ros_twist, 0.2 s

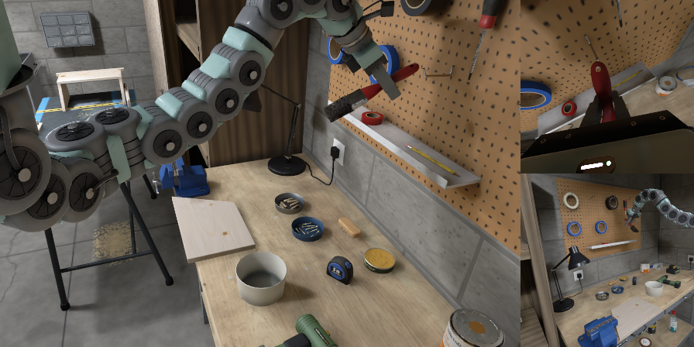R 856 223 552, 66 -6 -75, -24 -96 -13, 24. Base. Camera 295 -482 826, 29 82 -50, 94 -33 0

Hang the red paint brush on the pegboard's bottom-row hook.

twist: {linear: {x: 0.055, y: -0.009, z: 0.016}, angular: {x: 0.00, y: 0.00, z: 0.00}}
gripper: {position: 0.000}
cmd_vel: {linear: {x: 0.000, y: 0.000}, angular: {z: 0.00}}
